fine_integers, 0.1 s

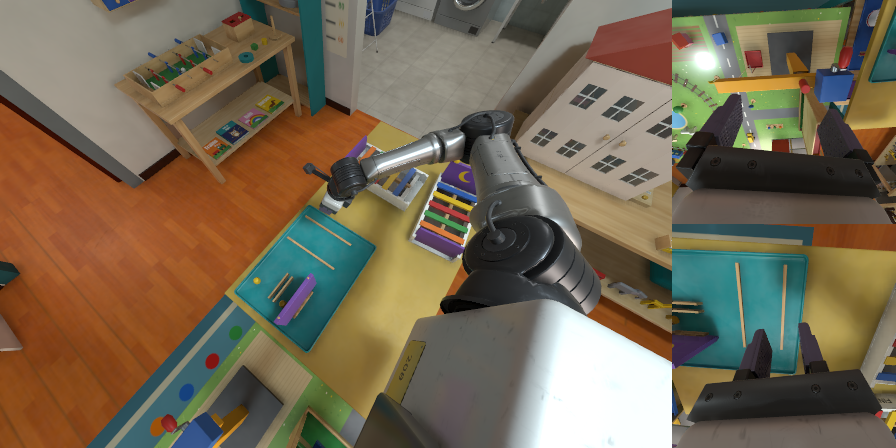R 408 -339 192, 33 6 -94, 19 -98 0, 36. L 349 383 329, 8 -5 -100, -28 -96 2, 94. Base. Head -57 64. Camera 194 -51 795, 24 -36 -90, -84 -55 0
40849,-33869,19158,-30553,-2975,-5224,3560,34896,38323,32876,30712,-4393,1405,9400,0,0,0,-9926,11246

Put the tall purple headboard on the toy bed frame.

40016,-30798,19559,-29882,-5415,-5052,3560,34891,38334,32880,30710,-4393,1406,9400,8,1,-2,-9907,11247
